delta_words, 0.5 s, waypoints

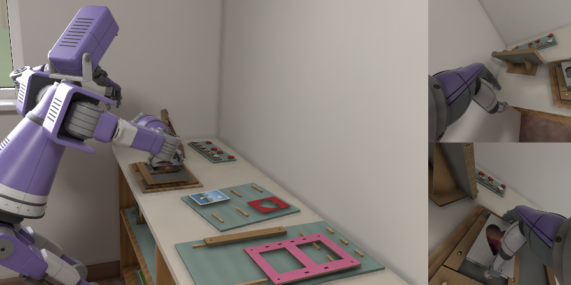R -188 624 1746, 0 100 6, 94 -2 35, 96, tips 15 -23 117, 21 113 120, 4 113 122, -12 114 118. L -436 408 1871, 0 100 0, -57 0 -82, 20, tips 15 -22 124, 15 -72 125, 7 -44 74, -10 -40 66. Base. Camera 661, 1 29 96, 100 -4 0

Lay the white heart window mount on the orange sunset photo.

R down 10 near 1 tipaway 2t500502501i500499500m500499500r500500500 L right 0 close 1t500500500i500500500m500500500r500500499 B500500500
